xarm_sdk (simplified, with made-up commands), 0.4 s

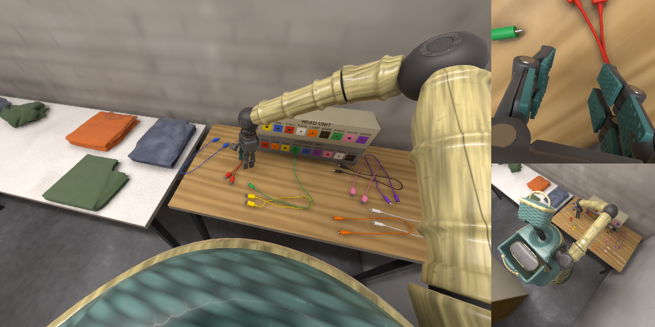R 658 184 78, -4 3 -100, 78 62 -1, 48. Base. Camera 125 23 702, 62 19 -76, 30 -96 0
arm.set_servo_cartesian([657.5, 183.8, 77.8, -179.6, -2.8, 128.7])
arm.set_gripper_position(366)
base.move(0.0, 0.0, 0.0)

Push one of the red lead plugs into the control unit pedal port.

arm.set_servo_cartesian([627.2, 246.0, 55.3, -179.7, -4.3, 154.9])
base.move(0.2, 0.0, 0.0)
